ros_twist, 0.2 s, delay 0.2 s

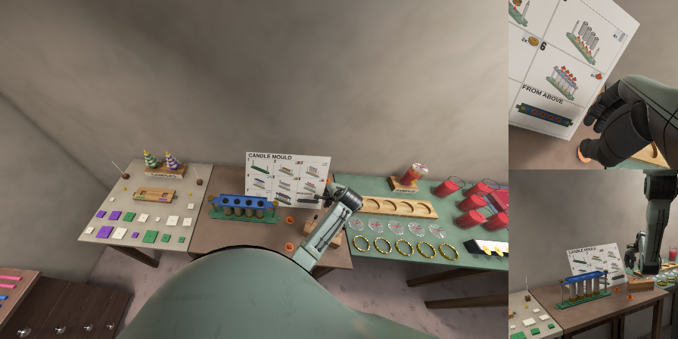R 477 -437 129, 0 1 -100, 86 -51 -1, 21, tips 19 36 149, 31 76 150, 8 76 150, -13 48 79. Base. Camera 105 -13 923, 62 -11 -78, -17 -99 0

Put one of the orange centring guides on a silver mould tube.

twist: {linear: {x: -0.016, y: -0.085, z: -0.117}, angular: {x: 0.01, y: 0.02, z: 0.01}}
gripper: {position: 0.021}
thumb: {thumb_x: 0.000, thumb_y: 0.000, thumb_z: 0.000}
index: {index_x: 0.000, index_y: 0.000, index_z: 0.000}
middle: {middle_x: 0.000, middle_y: 0.000, middle_z: 0.000}
ring: {ring_x: 0.000, ring_y: 0.000, ring_z: 0.000}
cmd_vel: {linear: {x: 0.000, y: 0.000}, angular: {z: 0.00}}
